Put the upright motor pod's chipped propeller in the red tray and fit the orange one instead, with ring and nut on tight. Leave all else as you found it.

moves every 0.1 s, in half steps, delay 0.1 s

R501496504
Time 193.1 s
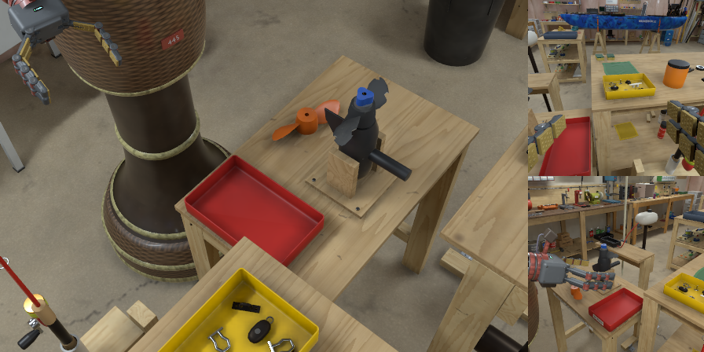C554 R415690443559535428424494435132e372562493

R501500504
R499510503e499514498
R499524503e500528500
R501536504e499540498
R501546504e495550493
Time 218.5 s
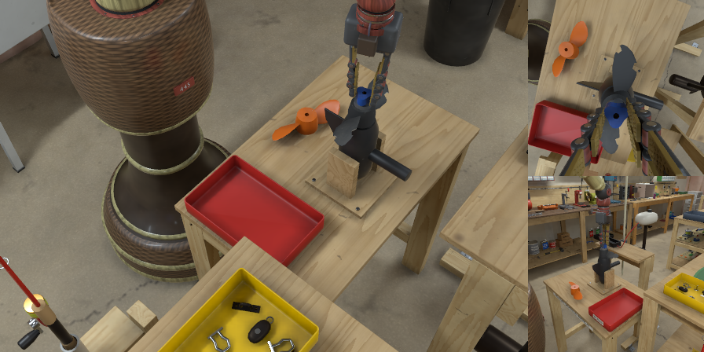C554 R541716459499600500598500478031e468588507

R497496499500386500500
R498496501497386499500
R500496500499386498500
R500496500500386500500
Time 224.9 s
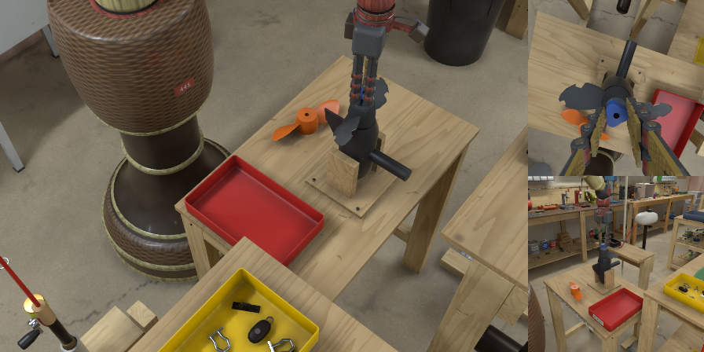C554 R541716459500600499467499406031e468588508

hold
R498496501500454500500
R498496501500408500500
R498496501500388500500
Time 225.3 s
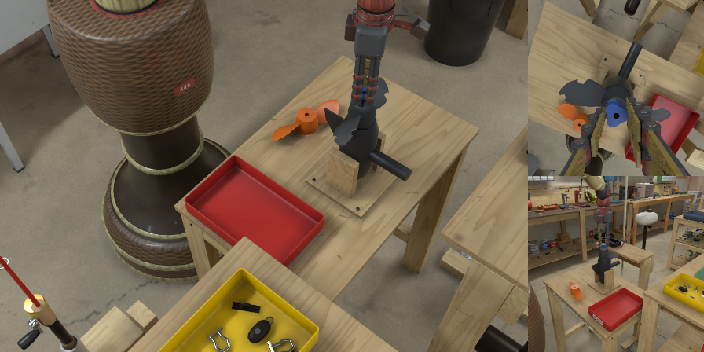C554 R541716459500600500488500401030e468588508

R498496501500384500500
R497496499500384500500
R498496501500384500500
R498496501500384500500
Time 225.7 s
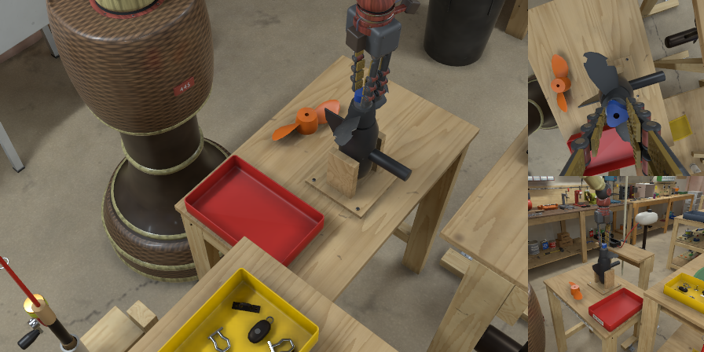C554 R541716459500600500565500424030e468589508

R498496501500386500500
R498496501500386500500
R498496501500384500500
R498496501499384498500
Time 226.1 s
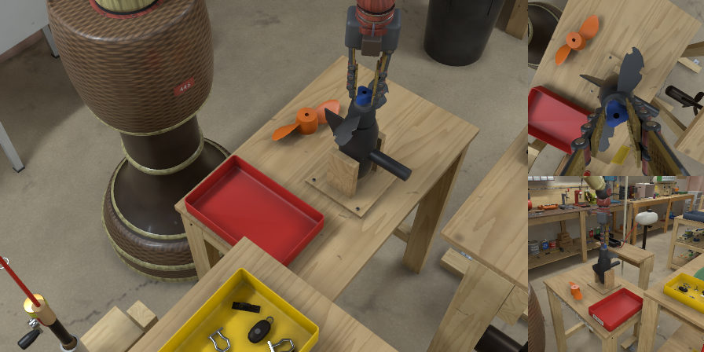C554 R541716459500600500600500498030e468589508

R498496501499386498500
R500496500498386501500
R500496500500384500500
R498496501499384498500
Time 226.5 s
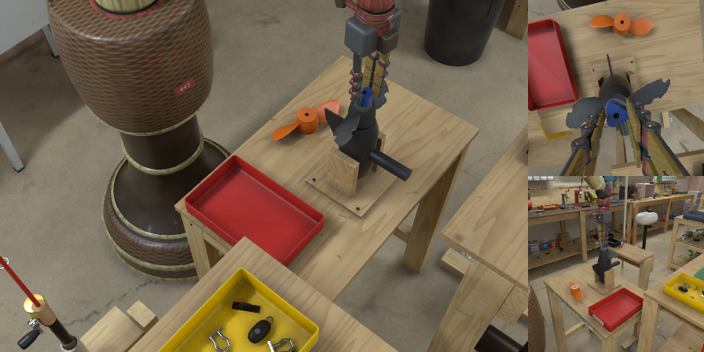C554 R541716459500600500569500573030e467589508

R498496501499386498500
R499496503500386500500
R499496503498386501500
R499496503500384500500
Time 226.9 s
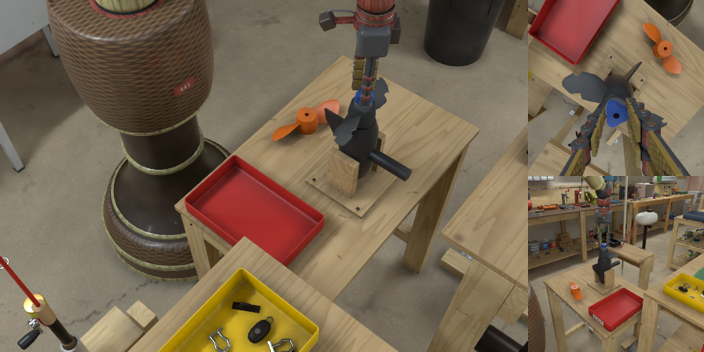C554 R541716459500600500492500600030e467589508

R499496503500384500500
R499496503499386498500
R499496503499386498500
R499496503499386498500
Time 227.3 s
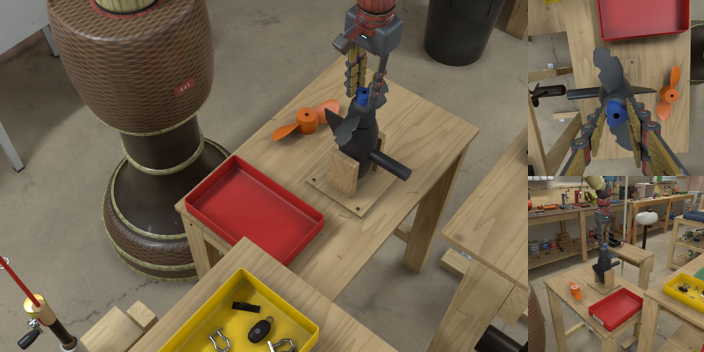C554 R541716459500600500421500561030e467589508

R497496503499384498500
R497496503499384498500
R496496501499386498500
R496496501499386498500
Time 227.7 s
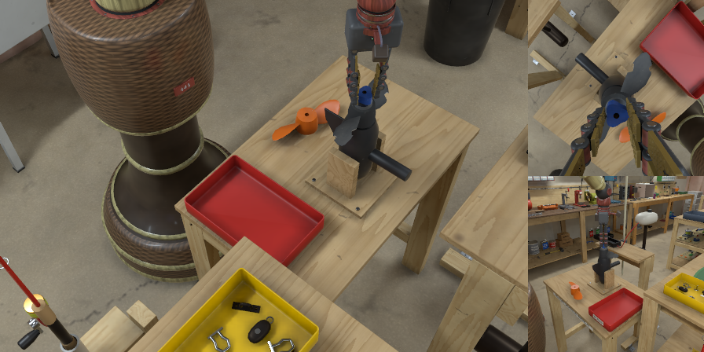C554 R541716459500600500402500481030e467589508

R496496501499392498512
R496496501499432498500
R496496501500474500500
hold
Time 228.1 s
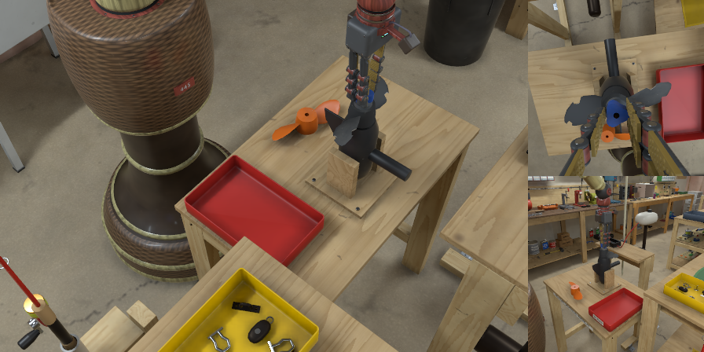C554 R541716459500600500430500428033e467589508

Re512496492
R497498499
R497498499499508498500
R498498501499546498500
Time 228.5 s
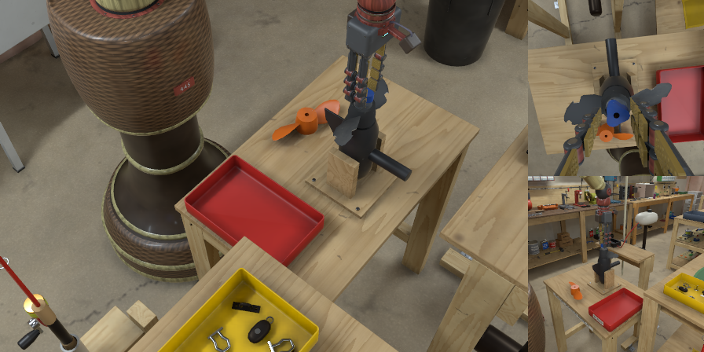C554 R541716459500600500430500428042e468588508

R496496501500588500500
R496496501502610499500
R497496499502614499500
R497496499500614500500
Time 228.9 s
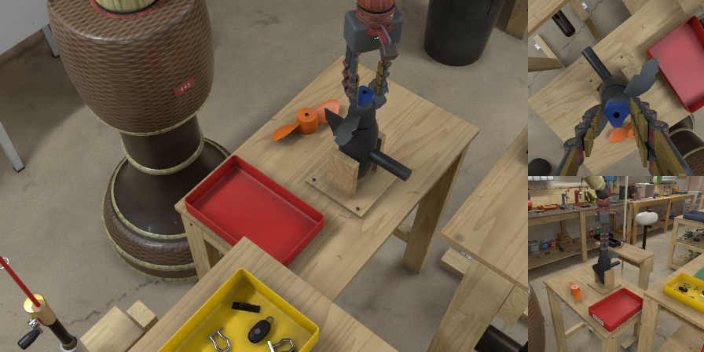C554 R541716459500600500401500483042e468588508

R496496499500614500500
R496498501500614500500
R496496501500614500500
R498496501500612500500
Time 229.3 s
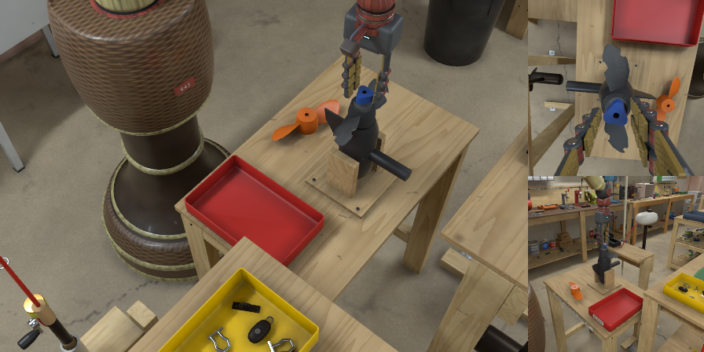C554 R541716459500600500422500562042e468588508

R498496501500612500500
R496498501502614499500
R496498499501606497500
R496496499499568498500
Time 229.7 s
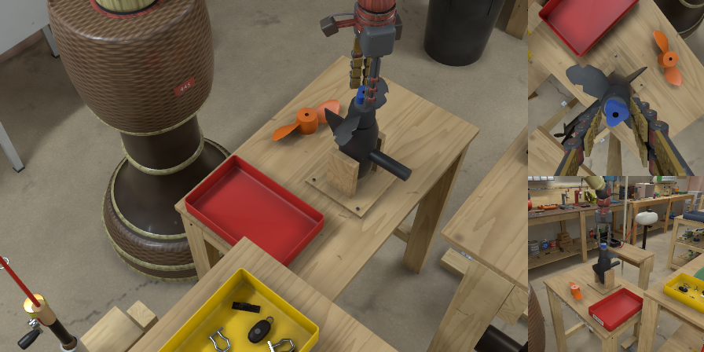C554 R541716459500600500493500600043e468588508

R496496501500526500500
hold
R498496501500500500460
R497496499500500500460
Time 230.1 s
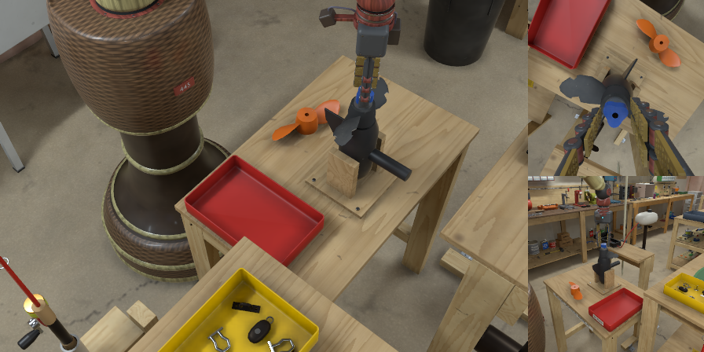C554 R541716459500600500513500599043e468588508

R496496499500498500460
hold
R496496501500500500500
R498496501500500500460
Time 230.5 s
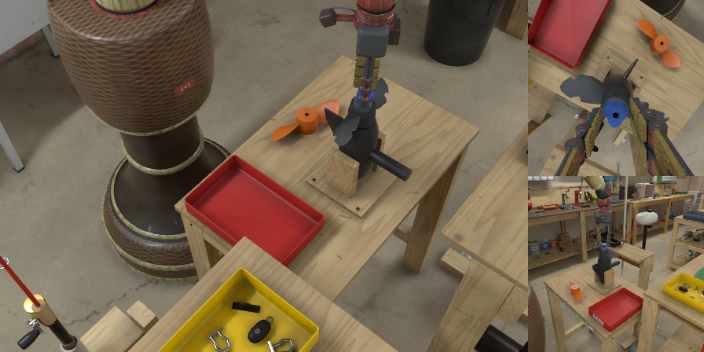C554 R541716459500600500512500599038e467588508

hold
hold
hold
hold
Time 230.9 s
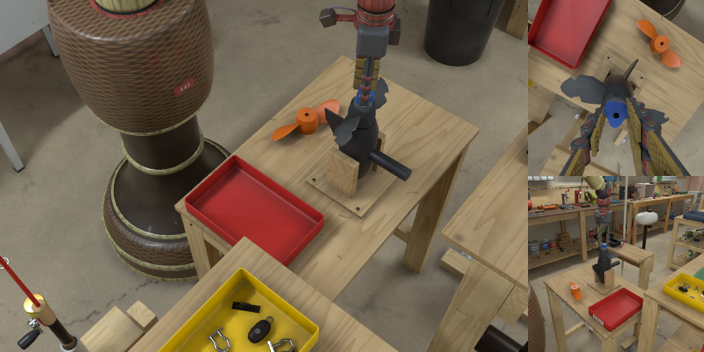C554 R541716459500600500512500599031e468588508

hold
hold
R498496501500454500500
R498496501500408500500
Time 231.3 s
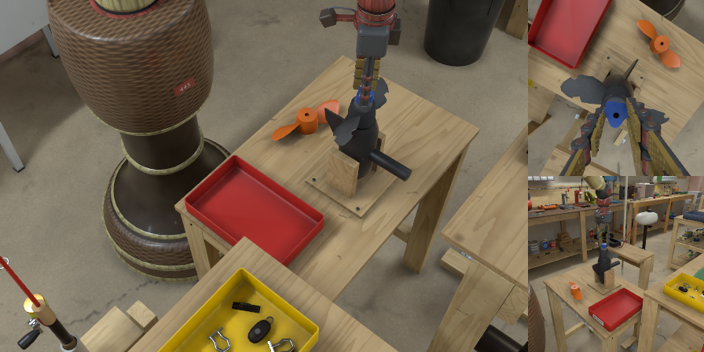C554 R541716459499600500509500600030e468588508

R498496501499388498500
R498496501499386498500
R498496501500384500500
R498496501500386500500
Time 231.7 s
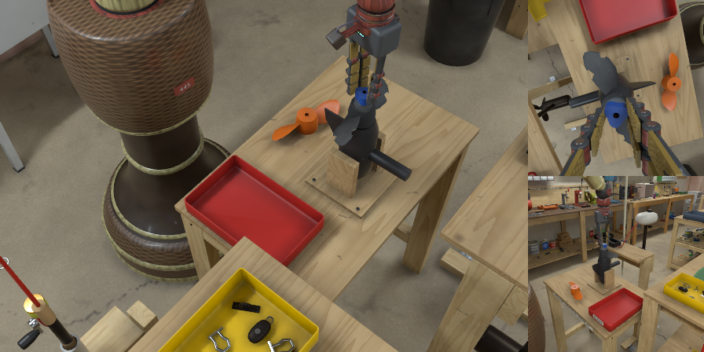C554 R541716459500600500434500576030e468588508

R498496501499386498500
R498494501499386498500
R498494501498386501500
R498492501497386499500
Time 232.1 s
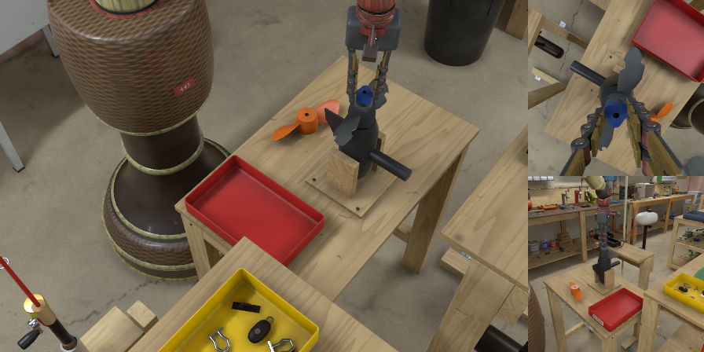C554 R541716459500600500400500502030e468588508

R498490501499386498500
R498490501500394500500
R498490501499432498500
R498494501499474498500
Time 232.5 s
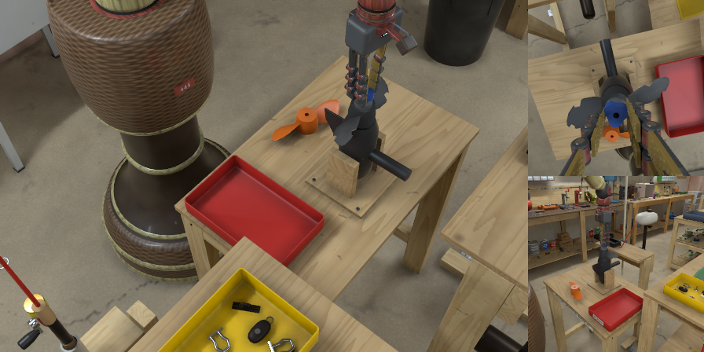C554 R541715459499600500423499436030e467588508

hold
hold
R498476501
R498456505497500499500
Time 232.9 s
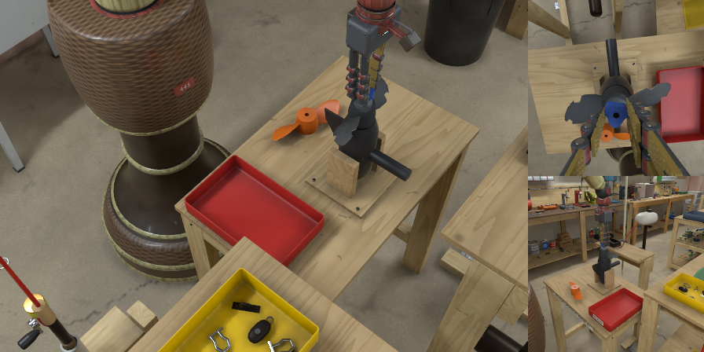C554 R541715459500600500431500428030e467588508

R499458528490498495500
R500480553481496494500
R504502573471494491500
R508518584466492489500
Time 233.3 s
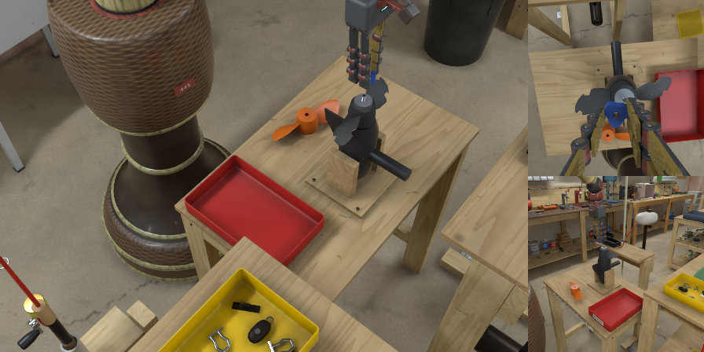C554 R542709466503599490432495427030e463583515

R510534588466492487500
R512538589469490485500
R517548590476490485500e521512548
R522560586483492487500e537524540
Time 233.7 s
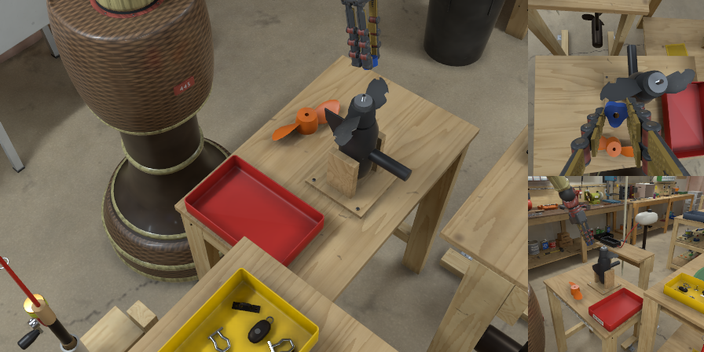C554 R545717485514593466436483425030e460581529

R528574573492494490500
R530586561502496495500
R534588543513498500500
R533596529521502505500
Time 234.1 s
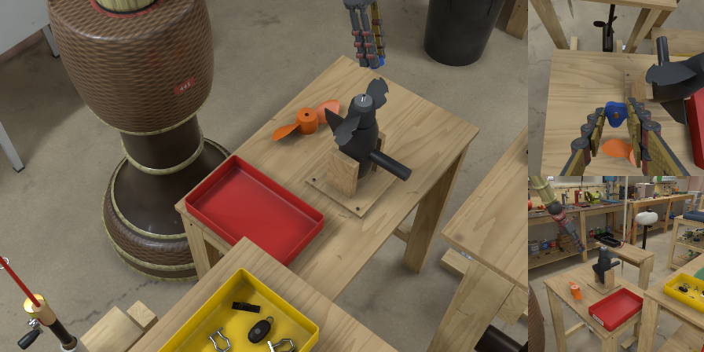C554 R551731499520590462438482423030e469588535

R534598513529504511500
R533596503532506514500
R533592497533506516500
R530592496533506516500
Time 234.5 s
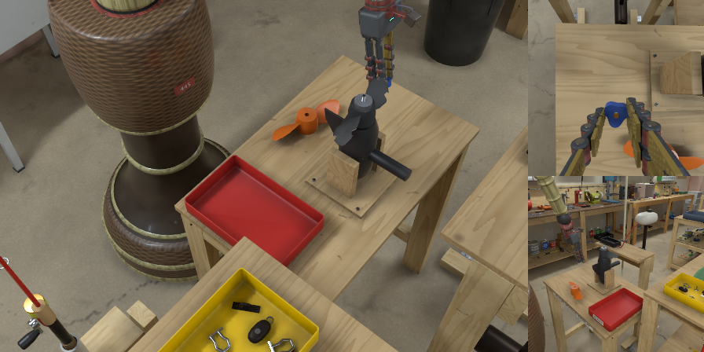C554 R559755504510598482437492423030e488600530

R524590496528504513500
R516588497520504508500
R508580497510502505500
R503568497504502501500
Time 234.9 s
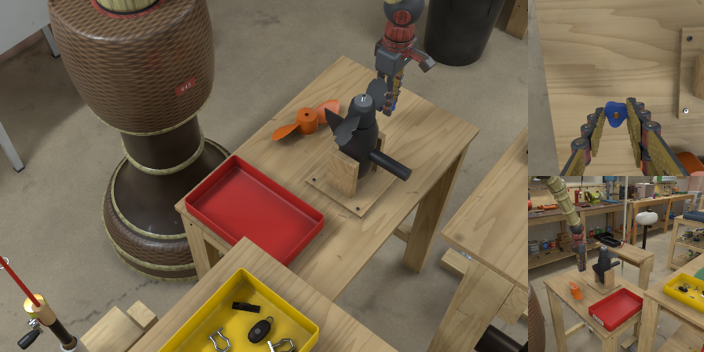C554 R564775503500600499435499424030e502619521

R499546498
R497526499501500497515
hold
R496500499500500500500
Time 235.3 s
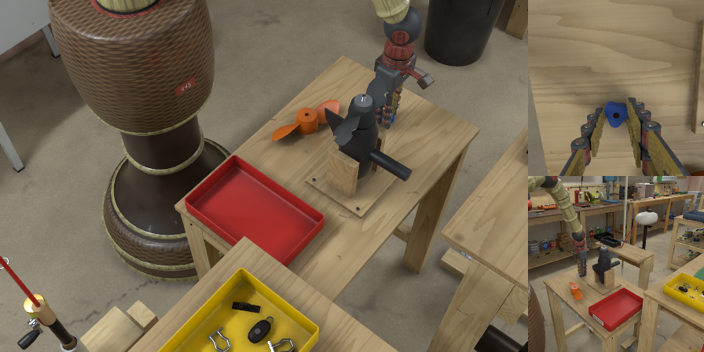C554 R565784503500600500435500424030e506628519

hold
R500498500
hold
hold
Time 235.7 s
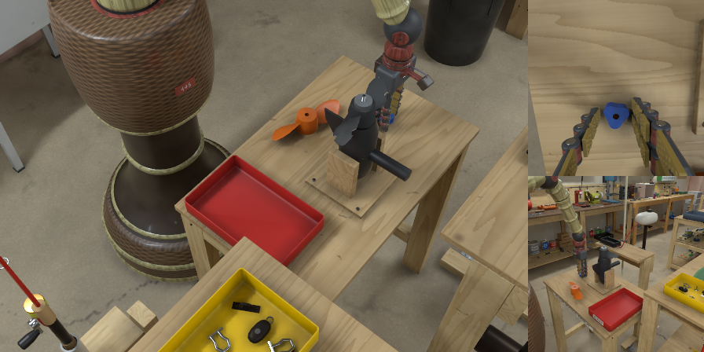C554 R565784503500600500435500424046e506628518

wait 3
R496494499
hold
hold
R498496501
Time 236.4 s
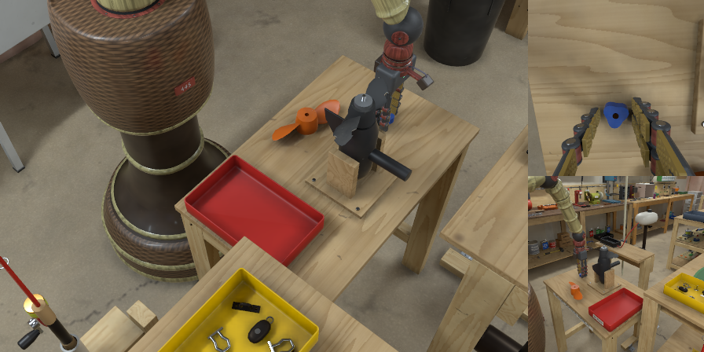C554 R565784503500600500435500424046e506628518

hold
R498492501
R497472499
R496448499
R492428501494500496500
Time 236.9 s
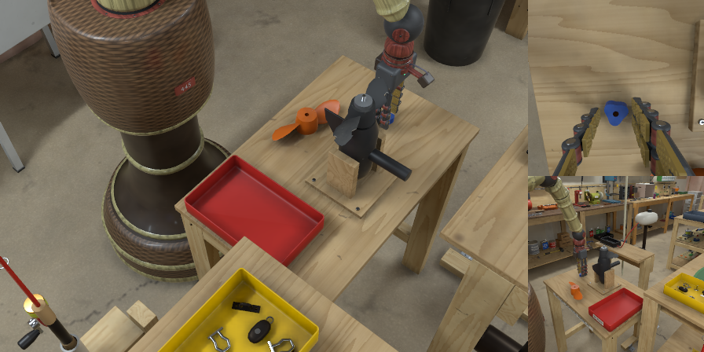C554 R565781503500600500435500424046e505627519

R486416503489500493500
R476408504481500488500
R467404503473502484500
R463400503468502482500
